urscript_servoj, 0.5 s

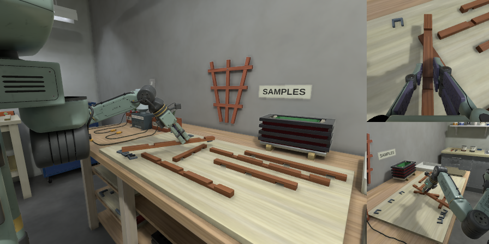R joints -82 84 70 132 -84 -75 155, 686 49 87, 55 -26 -80, -42 -91 1, 21. Torso joints 617. Base. Camera 144 -514 311, 68 70 -19, 71 -70 -2
servoj([-1.4328, 1.4714, 1.2218, 2.3027, -1.4617, -1.3027, 2.6999])
rq_move(210)
set_torso([0.617])
set_base([0.000, 0.000, 0.0000])

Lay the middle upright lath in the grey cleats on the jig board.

servoj([-1.4931, 1.4894, 1.2607, 2.1285, -1.3465, -1.3098, 2.6169])
rq_move(255)
